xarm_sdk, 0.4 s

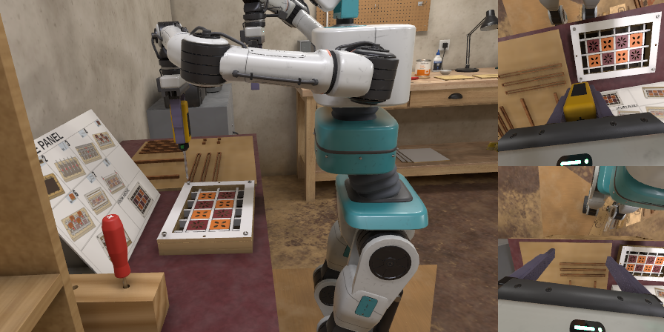R 310 -208 282, 0 0 -100, 0 100 0, 128. L 495 43 182, 0 0 -100, -10 100 0, 42. Base. Camera 189 989 450, 13 -93 -35, -99 -12 -5
right.set_servo_cartesian([309.7, -207.9, 281.6, 180.0, 0.0, 180.0])
right.set_gripper_position(850)
left.set_servo_cartesian([494.6, 43.4, 181.6, -179.9, -0.2, -174.5])
left.set_gripper_position(279)
base.move(0.0, 0.0, 0.0)

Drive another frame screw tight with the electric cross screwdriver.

right.set_servo_cartesian([309.5, -208.0, 281.4, 180.0, 0.0, 180.0])
left.set_servo_cartesian([493.3, 43.5, 171.8, -179.9, -0.2, -174.5])
left.set_gripper_position(212)
